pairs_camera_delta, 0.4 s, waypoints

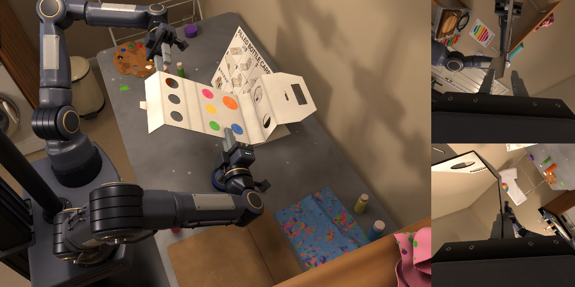R 31 -26 1012, -16 -78 60, -50 59 63, 1. L -143 -214 1055, 17 78 -60, 52 -59 -62, 32. Base. Camera 1250, -8 -60 -80

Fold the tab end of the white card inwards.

R: position x=+0 y=+0 z=+0 rotation rx=-0.3 ry=+0.2 rz=+0.5 grip=-1 | L: position x=+8 y=+35 z=-27 rotation rx=+0.6 ry=+2.0 rz=-1.4 grip=-32
